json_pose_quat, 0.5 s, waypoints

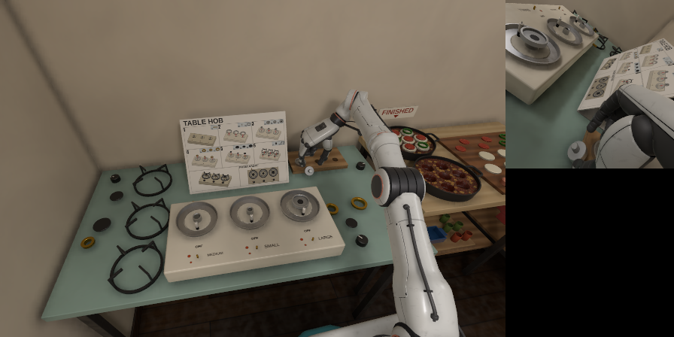R 759 -46 75, 1 0 -100, 4 100 0, 33, tips 22 29 177, 21 104 178, 9 62 106, -14 57 94, -30 55 85. Base. Camera 24 366 762, 73 -15 -67, -20 -98 0
{"arm": {"position": [0.759, -0.046, 0.075], "rotation": [0.003, 0.019, 1.000, 0.001], "gripper": 0.033, "thumb": [0.022, 0.029, 0.177], "index": [0.021, 0.104, 0.178], "middle": [0.009, 0.062, 0.106], "ring": [-0.014, 0.057, 0.094], "little": [-0.030, 0.055, 0.085]}, "base": [0.000, 0.000, 0.000]}

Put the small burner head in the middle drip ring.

{"arm": {"position": [0.763, -0.047, 0.026], "rotation": [0.004, 0.019, 1.000, -0.001], "gripper": 0.032, "index": [0.022, 0.104, 0.178], "ring": [-0.015, 0.057, 0.093], "little": [-0.030, 0.056, 0.084]}}
